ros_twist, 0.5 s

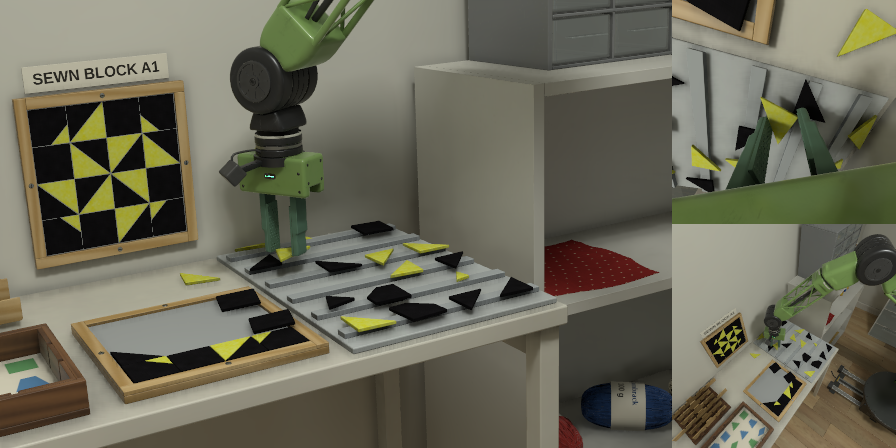R 975 -43 37, 1 0 -100, 100 -7 1, 34. Base. Camera 241 1071 442, 49 -83 -27, -87 -49 -5

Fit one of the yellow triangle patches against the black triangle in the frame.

twist: {linear: {x: 0.000, y: 0.171, z: 0.000}, angular: {x: 0.01, y: 0.00, z: -0.73}}
gripper: {position: 0.029}
cmd_vel: {linear: {x: 0.000, y: 0.000}, angular: {z: 0.000}}
